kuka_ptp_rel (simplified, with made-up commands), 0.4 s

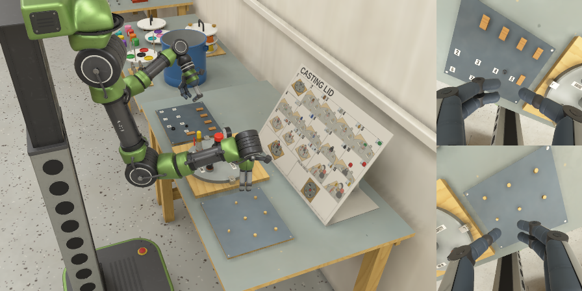R joints 21 5 106 42 -106 104, 486 -299 972, 0 0 -100, -36 -93 0, 26, tips 0 -22 145, 12 21 146, -12 21 147. L joints 21 5 106 42 -105 105, 487 302 972, 0 0 -100, 38 -92 0, 26, tips 0 22 129, 12 -21 131, -12 -21 131. Torso joints 734. Base. Camera -10 -1317 1987, 29 74 -60, 93 -36 1

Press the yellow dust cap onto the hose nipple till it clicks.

END
